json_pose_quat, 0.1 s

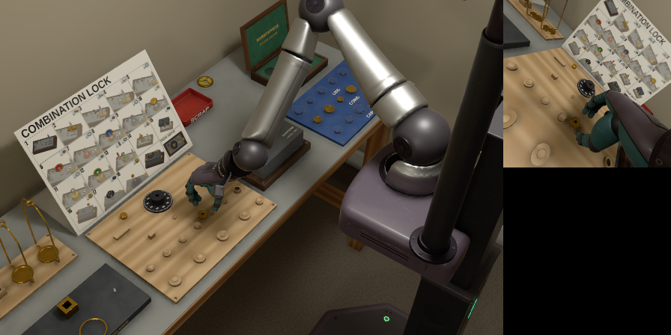R 491 183 50, 0 0 -100, 98 17 0, 35, tips 15 22 125, 23 71 125, 6 72 125, -10 41 66, -21 39 59. Base. Camera -231 985 1272, 41 -57 -71, -81 -59 0
{"arm": {"position": [0.491, 0.183, 0.050], "rotation": [0.002, 0.643, 0.766, 0.002], "gripper": 0.035, "thumb": [0.015, 0.022, 0.125], "index": [0.023, 0.071, 0.125], "middle": [0.006, 0.072, 0.125], "ring": [-0.010, 0.041, 0.066], "little": [-0.021, 0.039, 0.059]}, "base": [0.000, 0.000, 0.000]}

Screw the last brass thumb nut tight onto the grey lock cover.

{"arm": {"position": [0.493, 0.184, 0.047], "thumb": [0.015, 0.021, 0.125], "ring": [-0.010, 0.041, 0.065], "little": [-0.022, 0.039, 0.059]}}
